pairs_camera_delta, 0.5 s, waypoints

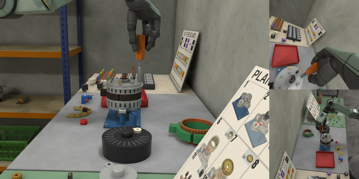R 20 -145 841, -2 97 25, 65 -18 74, 35, tips 19 30 149, 31 83 150, 8 83 150, -13 48 79. Base. Camera 323, 2 -97 -25

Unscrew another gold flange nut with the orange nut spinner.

position x=+1 y=+0 z=+1 rotation rx=-1.0 ry=+40.8 rz=+10.1 thumb thumb_x=+0 thumb_y=+0 thumb_z=+0 index index_x=+0 index_y=+0 index_z=+0 middle middle_x=+0 middle_y=+0 middle_z=+0 ring ring_x=+0 ring_y=+0 ring_z=+0 | base forward=+0 left=+0 turn_left=+0.0
